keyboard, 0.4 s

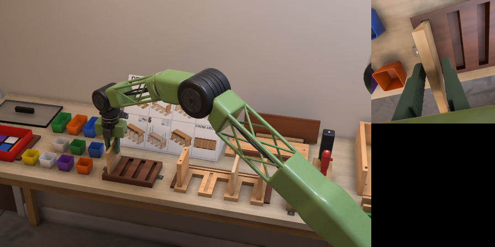R -272 1138 1625, 0 100 0, 97 0 -25, 26. Base. Camera 1224, 0 53 85, 100 -1 0

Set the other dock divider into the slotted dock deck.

> d1 x26
